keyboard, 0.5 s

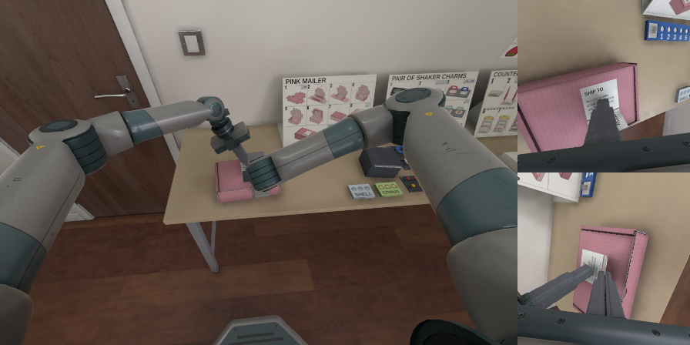R -19 563 485, -12 76 63, 14 64 -75, 0. L -34 569 541, 44 90 -6, 89 -42 16, 0. Base. Head -5 48. Camera 657, 0 75 66, 100 0 0

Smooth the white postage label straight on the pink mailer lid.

R> z15 L> f9 s5
